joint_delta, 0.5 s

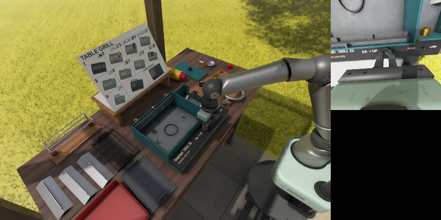R joints -16 25 27 82 -11 75 43, 481 314 100, 0 1 -100, 1 -100 -1, 13. Torso joints 298. Base. Camera 259 778 775, 48 -46 -75, -74 -66 -7

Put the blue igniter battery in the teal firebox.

R501502499503500495499511 B500500500
